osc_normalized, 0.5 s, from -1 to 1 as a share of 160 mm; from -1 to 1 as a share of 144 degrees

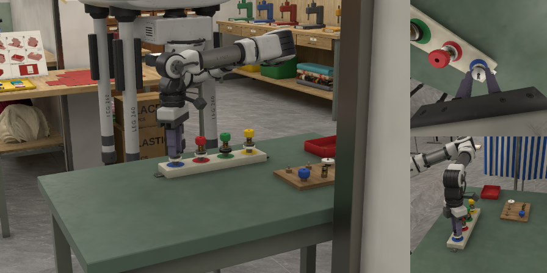R 594 -223 66, 1 0 -100, 68 -74 0, 29. Base. Camera 1895 -846 500, -84 46 -27, 49 87 -3

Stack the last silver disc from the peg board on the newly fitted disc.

[0.001, 0.000, -0.037, 0.000, 0.000, 0.000, 0.30, 0.000, 0.000, 0.000]
